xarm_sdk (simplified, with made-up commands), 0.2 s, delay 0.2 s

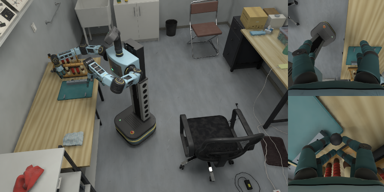R 451 -585 884, 1 0 -100, 21 -98 0, 25, tips 19 -20 131, 19 21 131, -19 9 127, -19 -6 127. L 349 37 1126, 0 0 -100, 81 -59 0, 112, tips 19 66 131, 19 -66 131, -19 -66 131, -19 66 131. Base. Camera 784 1250 2262, -41 -54 -74, -76 65 -5
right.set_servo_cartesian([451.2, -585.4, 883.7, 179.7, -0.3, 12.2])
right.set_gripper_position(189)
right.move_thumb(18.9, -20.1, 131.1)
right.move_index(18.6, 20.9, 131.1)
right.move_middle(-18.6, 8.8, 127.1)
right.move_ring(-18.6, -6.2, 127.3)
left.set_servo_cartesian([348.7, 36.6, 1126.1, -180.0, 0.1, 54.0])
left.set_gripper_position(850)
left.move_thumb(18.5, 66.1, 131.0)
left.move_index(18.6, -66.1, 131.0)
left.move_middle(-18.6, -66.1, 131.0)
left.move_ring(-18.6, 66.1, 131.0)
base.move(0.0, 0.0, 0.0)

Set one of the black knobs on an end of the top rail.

right.set_servo_cartesian([432.4, -612.4, 974.2, 179.8, -0.2, 14.2])
right.set_gripper_position(75)
right.move_thumb(18.9, -11.3, 128.7)
right.move_index(18.6, 6.4, 126.7)
right.move_middle(-18.6, 7.8, 126.7)
right.move_ring(-18.6, -4.8, 126.5)
left.set_servo_cartesian([348.8, 36.6, 1126.2, -180.0, 0.1, 54.0])
